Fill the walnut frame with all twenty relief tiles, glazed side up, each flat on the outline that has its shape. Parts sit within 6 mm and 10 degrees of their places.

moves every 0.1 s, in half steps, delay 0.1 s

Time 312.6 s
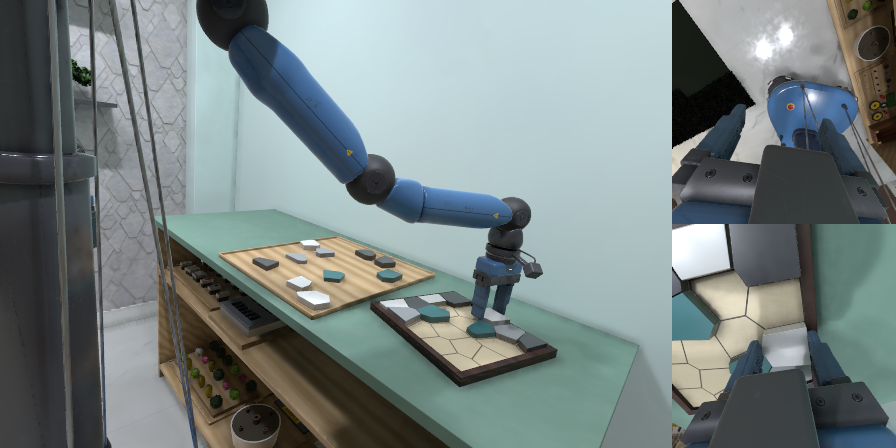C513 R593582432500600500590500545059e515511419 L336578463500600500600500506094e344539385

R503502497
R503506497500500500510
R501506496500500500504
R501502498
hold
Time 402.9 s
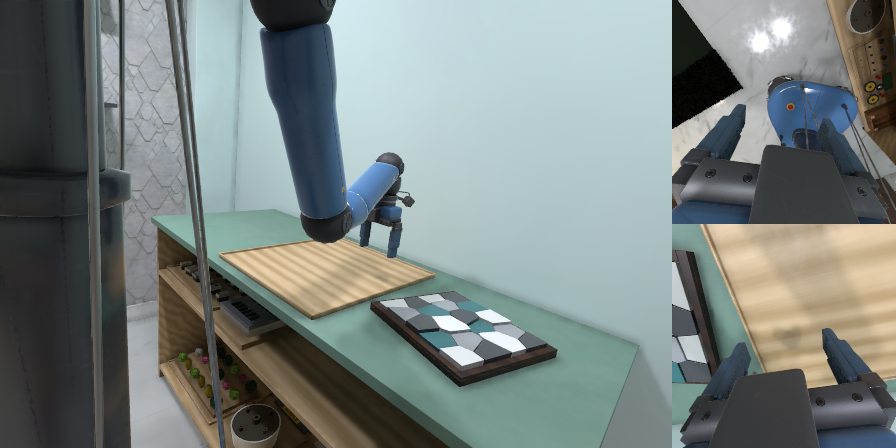C513 R533566481500600500435500576094e496532414 L364578434500600500600500506094e372539357

done
